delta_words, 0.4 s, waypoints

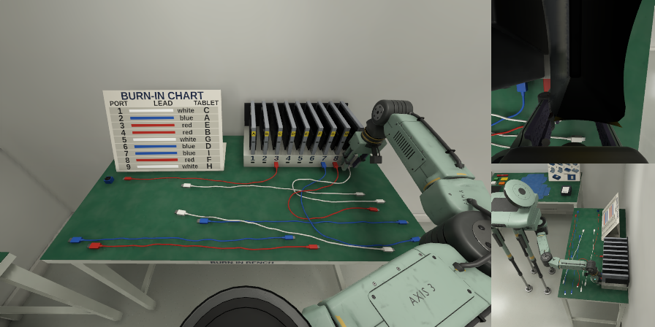R 393 501 528, 0 98 22, 100 0 -1, 33. Base. Head 0 43. Camera 1351, 0 69 73, 100 0 0

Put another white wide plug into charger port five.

R left 72 up 35 near 23 tipnear 1 ccw 11 B500500500
